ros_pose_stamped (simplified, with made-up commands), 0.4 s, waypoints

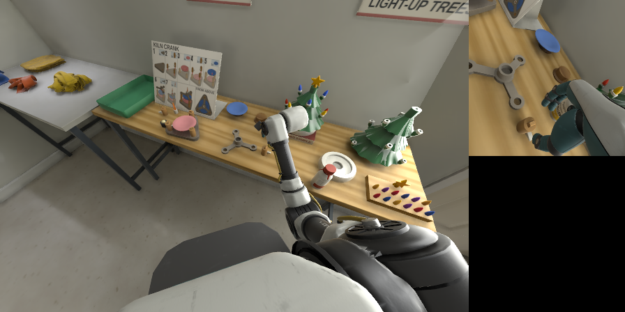R 490 -298 104, 0 0 -100, 100 -9 0, 48, tips 15 15 124, 24 78 126, 7 78 125, -10 40 66, -21 40 59. Base. Camera 64 -24 615, 59 -16 -79, -27 -96 0
pose: {position: {x: 0.4903, y: -0.2984, z: 0.1038}, orientation: {x: -0.739, y: -0.674, z: 0.001, w: 0.001}}
gripper: {position: 0.0477}
thumb: {thumb_x: 0.0150, thumb_y: 0.0154, thumb_z: 0.1243}
index: {index_x: 0.0238, index_y: 0.0779, index_z: 0.1255}
middle: {middle_x: 0.0065, middle_y: 0.0784, middle_z: 0.1249}
ring: {ring_x: -0.0101, ring_y: 0.0400, ring_z: 0.0657}
little: {little_x: -0.0213, little_y: 0.0395, little_z: 0.0590}
base: {forward: 0.0000, left: 0.0000, turn_left: 0.000}

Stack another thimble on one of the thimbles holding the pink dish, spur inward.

pose: {position: {x: 0.4894, y: -0.2980, z: 0.0807}, orientation: {x: -0.739, y: -0.673, z: 0.000, w: 0.000}}
gripper: {position: 0.0475}
thumb: {thumb_x: 0.0151, thumb_y: 0.0159, thumb_z: 0.1242}
index: {index_x: 0.0237, index_y: 0.0777, index_z: 0.1255}
ring: {ring_x: -0.0102, ring_y: 0.0399, ring_z: 0.0657}
little: {little_x: -0.0217, little_y: 0.0396, little_z: 0.0582}
base: {forward: -0.0001, left: 0.0001, turn_left: 0.000}
